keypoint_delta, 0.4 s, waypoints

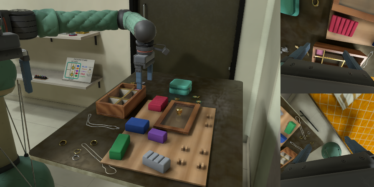R -298 195 474, 0 100 0, -72 0 -70, 110. L 16 350 976, -1 100 0, -38 0 -93, 109. Camera 441, 0 38 92, 100 1 0

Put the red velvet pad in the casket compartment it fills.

R501500500499500501499501501 L547513442502500500504499499
